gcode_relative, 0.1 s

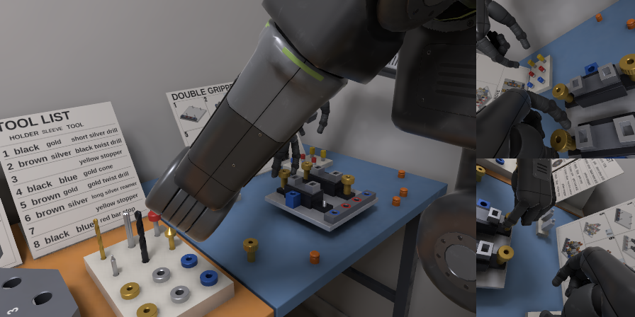R 536 -136 152, 0 0 -100, 25 97 0, 21, tips 15 22 124, 15 73 125, 6 44 74, -10 40 66, -22 39 60. L 445 16 98, 2 0 -100, -53 85 -1, 6, tips -2 -31 125, 32 -60 126, 7 -45 69, -10 -42 62, -21 -40 56. Base. Camera -187 456 425, 84 -42 -36, -46 -88 -4

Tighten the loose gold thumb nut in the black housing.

T1 G91 G1 X0.0 Y0.0 Z0.0 A0.0 B0.0 C0.0 S21.2
T2 G91 G1 X0.0 Y0.0 Z0.0 A0.0 B0.0 C0.0 S17.3
T2 M100 (thumb) 7.8 2.2 0.0
T2 M100 (index) -6.1 -2.3 0.0
